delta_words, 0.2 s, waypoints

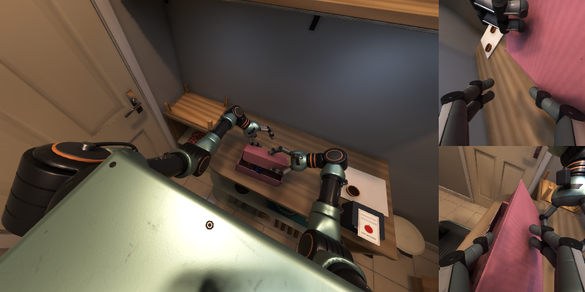R 249 623 309, -76 59 29, 13 -29 95, 57, tips 0 -37 145, 12 37 147, -12 37 147. L 246 652 443, 76 60 -23, -65 69 -31, 58, tips 0 38 145, 12 -37 147, -12 -37 146. Base. Camera 765, 0 85 53, 100 0 0

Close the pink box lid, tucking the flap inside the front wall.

R left 2 down 12 near 6 tipaway 1 tipright 1 close 2t500503500i500500500m500500500 L left 1 down 1 near 2 tipaway 0 open 4t500503501i500500500m500500500 B500500500
